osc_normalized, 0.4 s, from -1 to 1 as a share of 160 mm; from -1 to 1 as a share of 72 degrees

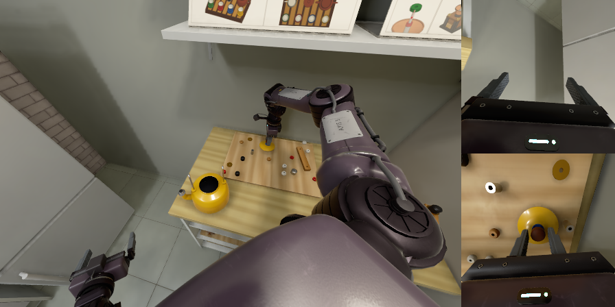R 510 -580 55, 0 0 -100, 74 -67 0, 36. L 427 202 85, 88 -9 -47, 16 98 9, 110. Base. Head -35 48. Camera 118 -48 648, 55 -38 -74, -57 -82 0

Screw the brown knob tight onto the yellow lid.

[0.000, 0.000, 0.000, 0.000, 0.000, 0.000, 1.00, 0.000, 0.000, 0.000, 0.000, 0.000, 0.000, -1.00, 0.000, 0.000, 0.000, 0.000, 0.000]
